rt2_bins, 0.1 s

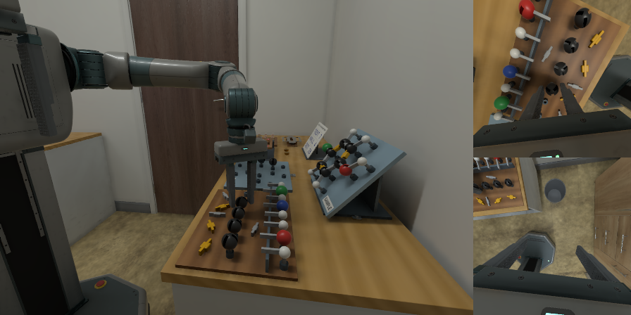R 453 -173 288, 0 0 -100, 0 -100 0, 128. L 607 231 43, -1 0 -100, -70 -71 0, 42. Base. Camera 834 -285 337, -40 87 -29, 91 42 -2

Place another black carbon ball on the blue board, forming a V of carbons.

0 128 128 128 128 128 128 0 128 128 128 128 128 128 170 128 128 128
